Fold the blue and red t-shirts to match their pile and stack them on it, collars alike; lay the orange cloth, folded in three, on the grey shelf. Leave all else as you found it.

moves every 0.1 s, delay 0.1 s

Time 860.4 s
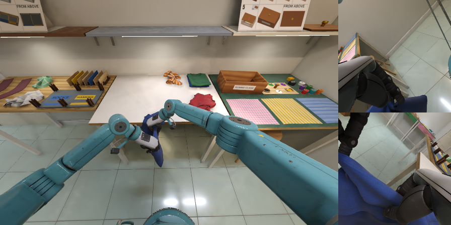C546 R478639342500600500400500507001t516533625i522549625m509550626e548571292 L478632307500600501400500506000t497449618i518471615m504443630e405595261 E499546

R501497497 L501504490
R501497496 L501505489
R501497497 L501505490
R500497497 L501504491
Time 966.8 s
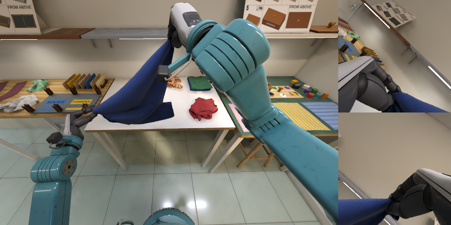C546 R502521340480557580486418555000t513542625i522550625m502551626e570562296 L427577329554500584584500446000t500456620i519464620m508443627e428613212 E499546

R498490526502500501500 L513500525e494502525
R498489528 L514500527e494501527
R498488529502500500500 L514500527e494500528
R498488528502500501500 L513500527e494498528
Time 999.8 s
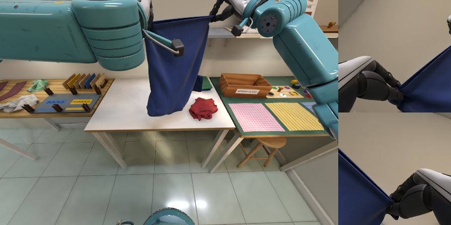C546 R541513385464554576476416549000t513542625i522549625m502551626e600546287 L485513344498554584501584446000t514456625i523448626m502451626e412511288 E499546

hold
hold
hold
hold
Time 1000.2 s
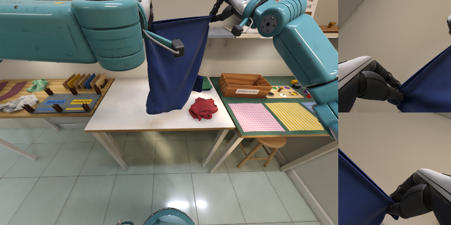C546 R541513385464554576476416549000t513542625i522549625m502551626e600546287 L485513343498554584501584446000t514456625i523448626m502451626e412511288 E499546

hold
hold
hold
hold
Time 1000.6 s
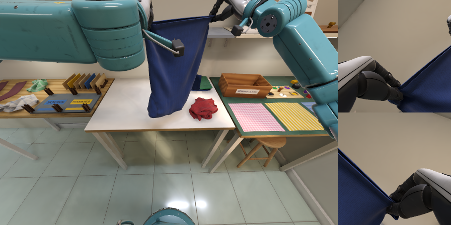C546 R541513385464554576476416549000t513542625i522549625m502551626e600546287 L485513343498554584501584446000t513456625i523448626m502451626e412511288 E499546

hold
hold
hold
hold
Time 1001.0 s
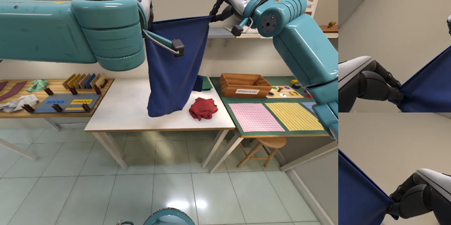C546 R541513385464554576476416549000t513542625i522549625m502551626e600546287 L485513343498554584501584446000t513456625i523449626m502451626e412511288 E499546

hold
hold
hold
hold
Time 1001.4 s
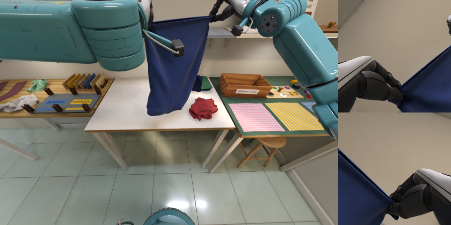C546 R541513385464554576476416549000t513542625i522549625m502551626e600546287 L485513343498554584501584446000t513456625i523449626m502451626e412511288 E499546

hold
hold
hold
hold
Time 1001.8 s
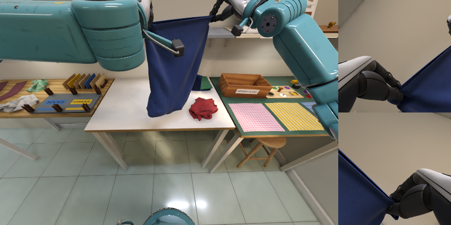C546 R541513385464554576476416549000t513542625i522549625m502551626e600546287 L485513343498554584501584446000t513456625i523449626m502451626e412511288 E499546

hold
hold
hold
hold
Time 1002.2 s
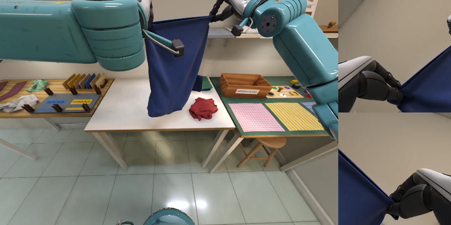C546 R541513385464554576476416549000t513542625i522549625m502551626e600546287 L485513343498554584501584446000t513456625i523449626m502450626e412511288 E499546

hold
hold
hold
hold
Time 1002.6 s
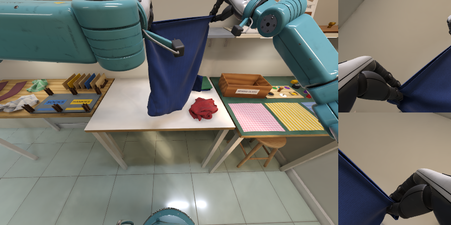C546 R541513385464554576476416549000t513542625i522549625m502551626e600546287 L485513343498554584501584446000t513456625i523449626m502450626e412511288 E499546

hold
hold
hold
hold
